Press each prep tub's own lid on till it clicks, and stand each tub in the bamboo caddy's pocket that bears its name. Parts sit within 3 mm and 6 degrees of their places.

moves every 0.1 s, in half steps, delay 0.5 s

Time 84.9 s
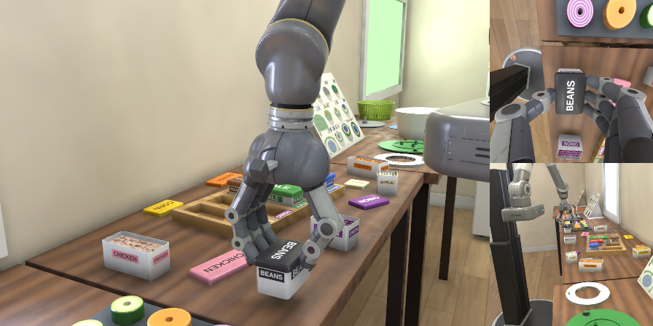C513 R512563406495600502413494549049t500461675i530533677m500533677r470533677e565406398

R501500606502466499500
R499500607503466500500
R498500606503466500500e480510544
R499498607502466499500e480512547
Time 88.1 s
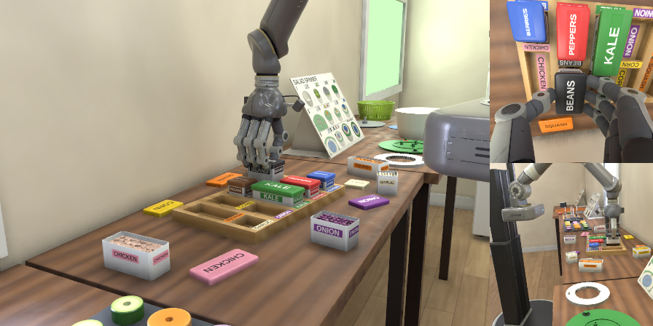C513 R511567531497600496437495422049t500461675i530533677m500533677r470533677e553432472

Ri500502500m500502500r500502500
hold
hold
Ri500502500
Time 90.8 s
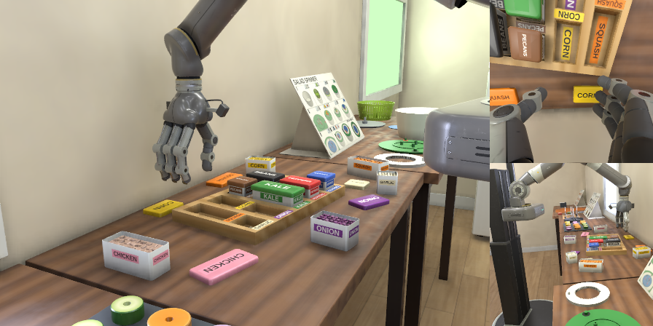C513 R463565509499600498445498416090t500442676i530555678m500555678r470556678e530447458

hold
hold
hold
R500520500
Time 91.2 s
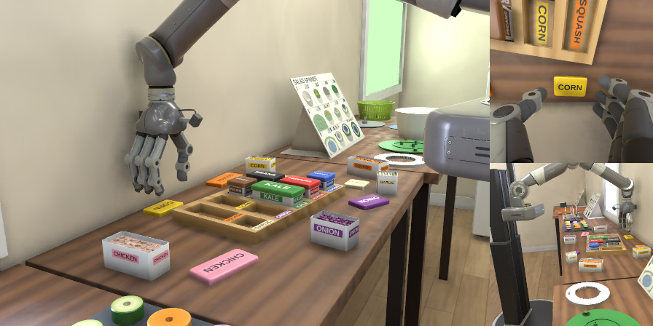C513 R453568505500600498447498415090t500442676i530555678m500556678r470556678e526453457

R500544503
R501558504
R500556503
R502546499
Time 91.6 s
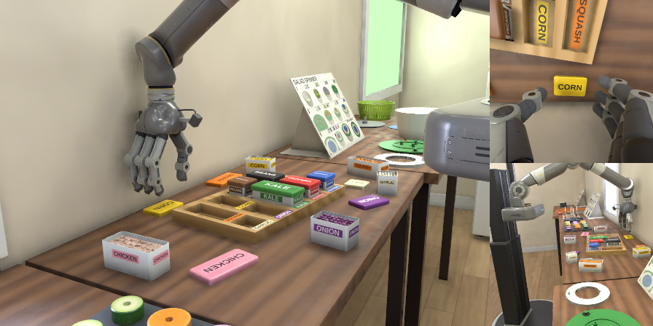C513 R453568505499600498447498415090t500442676i530555678m500556678r470556678e526453457

R502532499t500504500i500496500m500496500r500496500e492518496
R500516500t500512500i500488500m500488500r500488500
Rt500512500i500488500
Rt500512500i500495500m500489500r500489500
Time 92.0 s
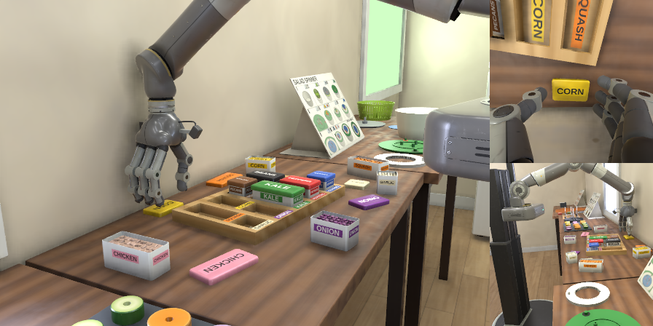C513 R453578505500600498447498415090t500442676i530555678m500556678r470556678e524460459

Rt500499500i500495500m500501500r500501500
R500512497t500503500i500500499m500499500r500499500
Rt500505500i500499500m500498500r500498500
R500508497
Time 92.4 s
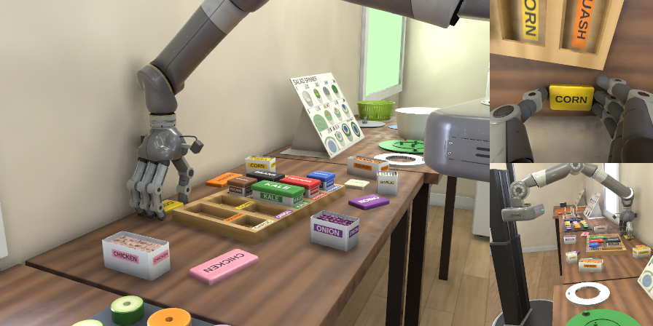C513 R453583505499600499447499415083t500445676i530549678m500551678r470551678e523462458

R500494497
R503472500
R509438508500506500500
R519416519500512500500
R534420540500522500500
R549438556500530500500
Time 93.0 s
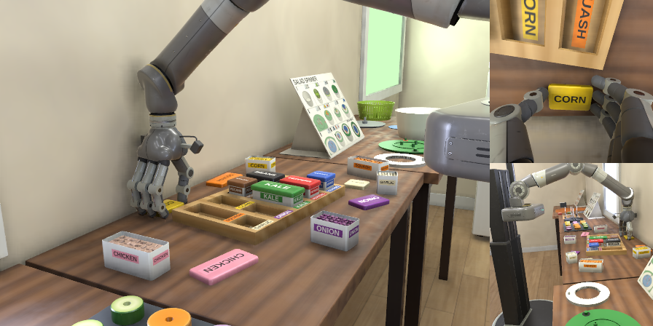C513 R453583505499600499447499415082t500445676i530544678m500551678r470550678e523461458

R555462564499534498500
R555480564499536498500
R553492565500538500500
R554498567500538500500
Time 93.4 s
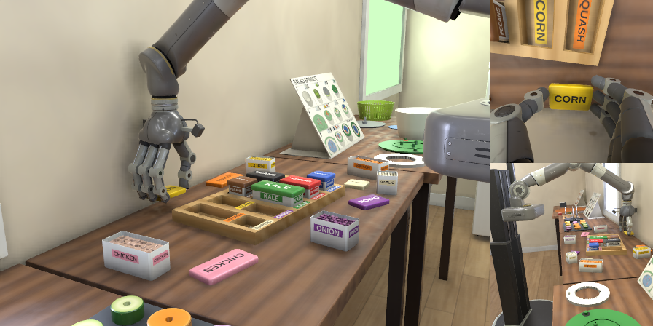C513 R456569508499600499441498419082t500446676i530544678m500551678r470551678e528451458

R554500567500536497500e509508523
R553500568502536499500e508510524
R551500569500536500500e513512528
R555500571500538500500
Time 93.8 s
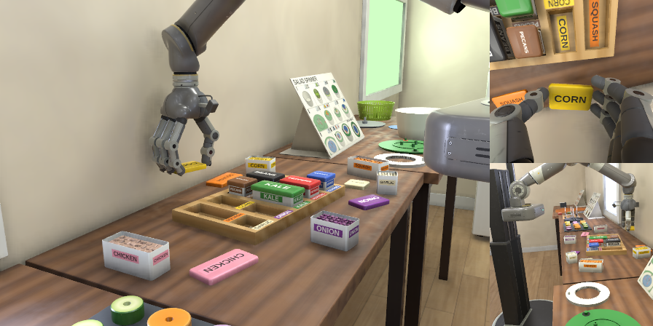C513 R468561522499600499422498438082t500446676i530544678m500551678r470551678e533447463

R552500571502538499500
R550502568502536499500
R548500569500536500500
R549500571500536500500
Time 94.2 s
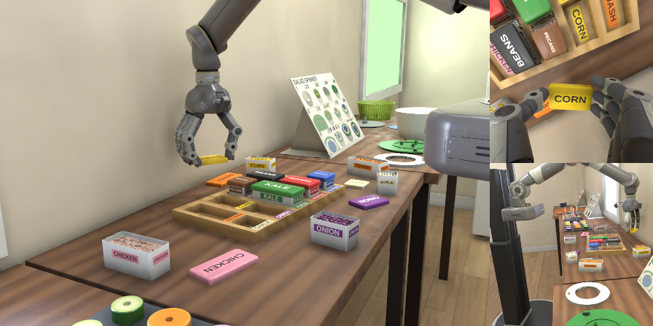C513 R480561537499600499407499463082t500446676i530544678m500551678r470551678e536449469

R549500571500536500500
R546500570502536499500
R545504571502536499500
R541512566500534500500
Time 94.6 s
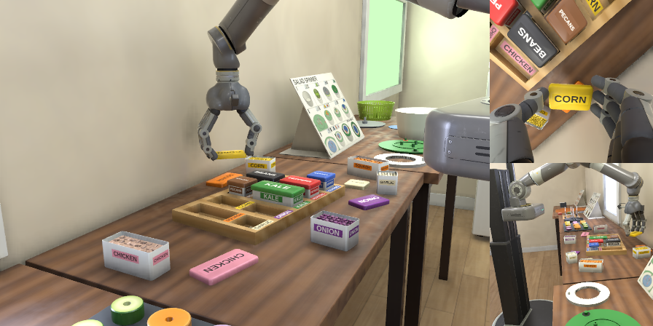C513 R491561553499600500400499491082t500446676i530544678m500551678r470551678e539454477

R536520556500528500500
R524524539501520502500
R511516519503510500500
hold
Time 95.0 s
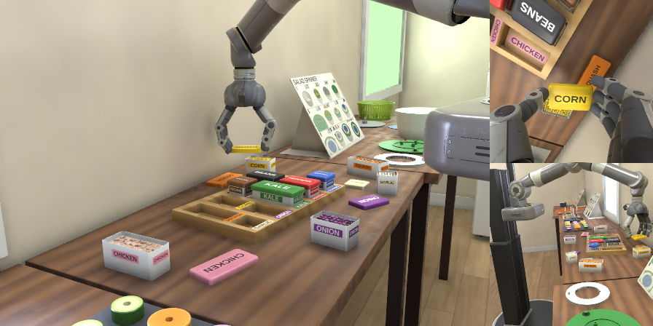C513 R502561569500600500402500519082t500446676i530544678m500551678r470551678e544463486

hold
R500500500500500500500
hold
R501500502
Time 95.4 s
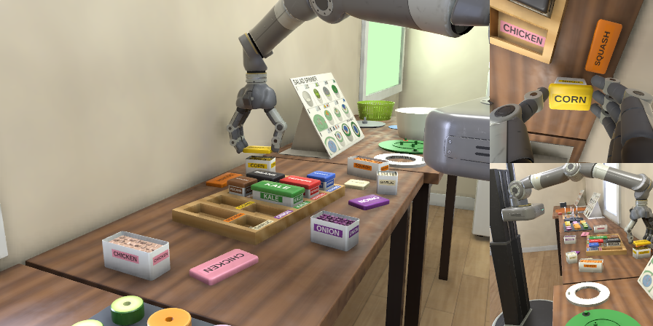C513 R508565579500600499407500537082t500446676i530544678m500551678r470551678e548472492

hold
R500502500
R500514500
R498526501
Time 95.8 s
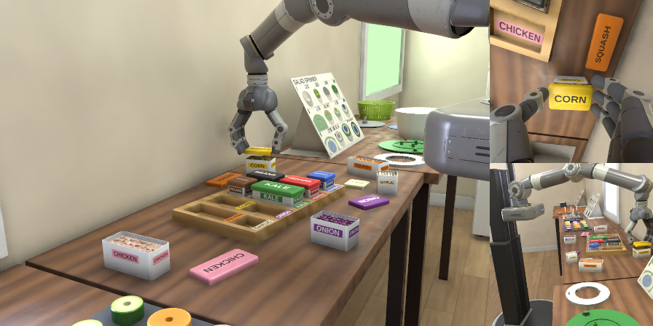C513 R509566580500600500408500538082t500446676i530544678m500551678r470551678e548472492

R498530501
R500524500
R500518497501500504500
R500512497502500506500
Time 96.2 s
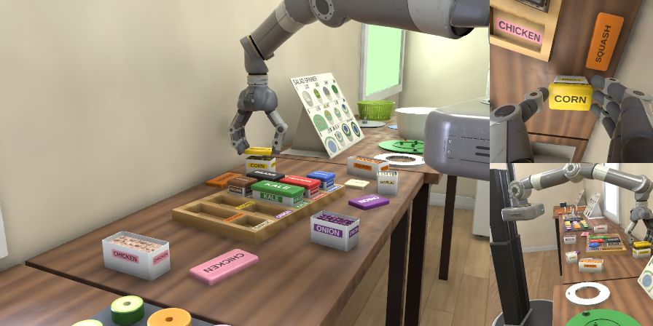C513 R509566580500600500408500538082t500446676i530544678m500551678r470551678e548473492

hold
R499508498
hold
hold
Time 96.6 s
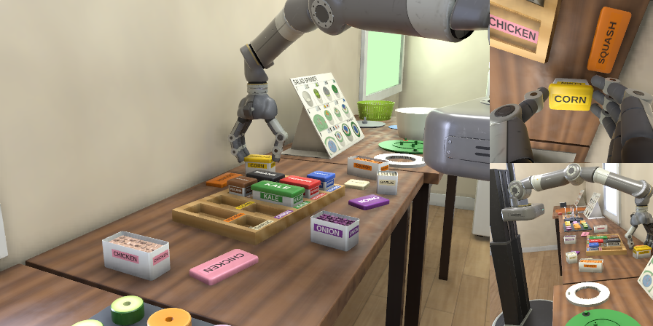C513 R509572580499600500408499538082t500446676i530544678m500551678r470551678e548476493

Rt500508499i500498499m500494499r500494499
Rt500522497i500491498m500486498r500487498
Rt500538492i500483497m500478497r500479497
Rt500545488i500481496m500474496r500475496
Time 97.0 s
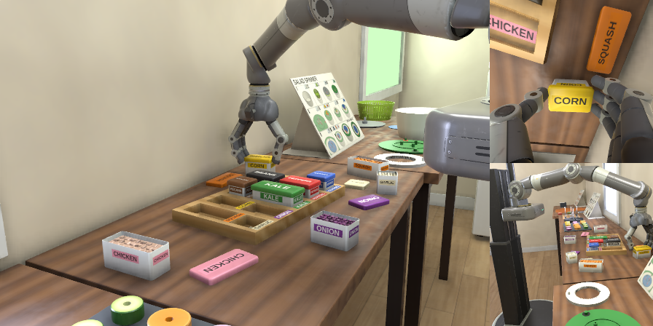C513 R509573580498600501408497538082t500446676i530544678m500551678r470551678e548474493

R500504500m500473496r500474496
R498518501t500545487i500490498m500469495r500470495
R498532501t500543488i500495500m500467495r500469495
R500534500t500544487m500470496r500471496
hold
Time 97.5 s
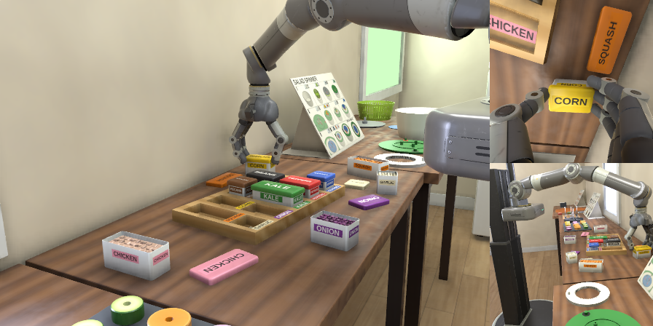C513 R509573580498600501408497538079t500449675i530529675m500552678r470551678e548474493

hold
R500518500
R500502500
R498478497
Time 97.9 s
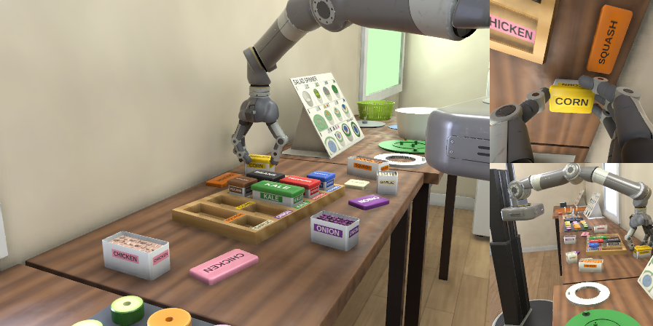C513 R509574580497600502408497538079t500451675i530520674m500552678r470551678e548475493

R496452488e490468483
R492426469500504500500m500467495r500468495
R485418446500506500500
R479430424500506500500
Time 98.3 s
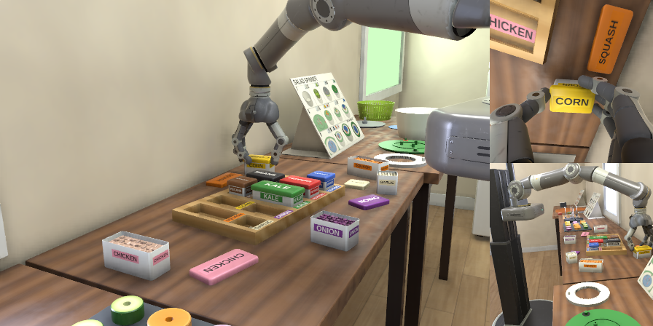C513 R509574580497600502408497538079t500451675i530520674m500553678r470552678e548474493

R475452409499508498500
R474470400499510498500
R471484397499510498500
R470494395499510498500
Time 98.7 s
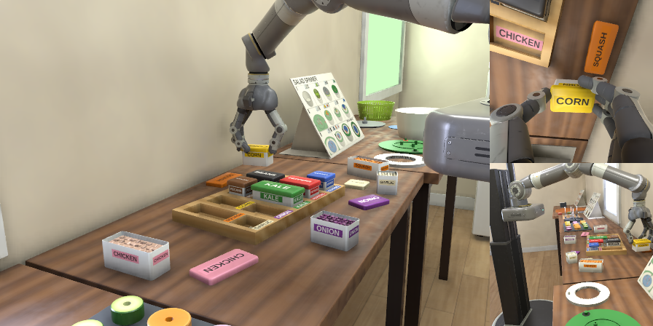C513 R507560573497600501409497540079t500452675i530520674m500554678r470553678e545460486

R470498395499510498500
R471500397499510498500e482462429
R473500396499510498500e485468429
R470498395499508498500e489470431
